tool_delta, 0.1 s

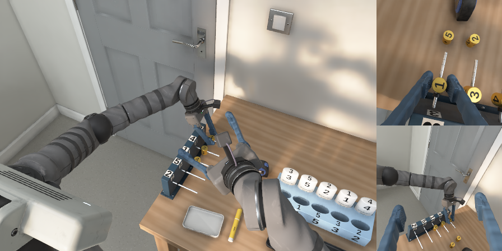R 25 579 490, -34 32 88, 80 -39 45, 124. L 60 988 827, 41 89 -18, -40 0 -91, 24. Camera 1822, -3 74 67, 100 3 0

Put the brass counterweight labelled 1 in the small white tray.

R500500500 L526502513500500500476
